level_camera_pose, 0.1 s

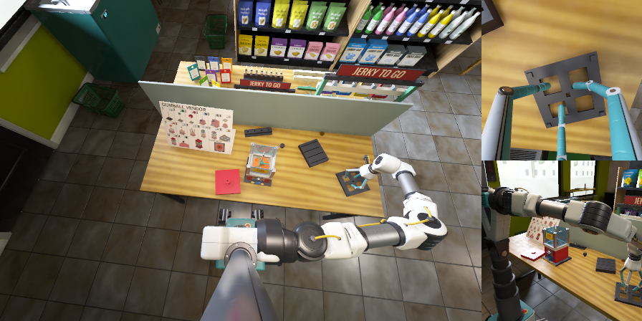R 684 1099 298, 0 100 0, 87 0 -49, 54, tips 0 -34 199, 29 17 199, -29 17 199. Base. Camera 1125, -1 93 36, 100 1 0
R671775325500600500587500451054t500500500i500500500m500500500 B500500500

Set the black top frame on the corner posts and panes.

R671777325500600500587500451054t500499500
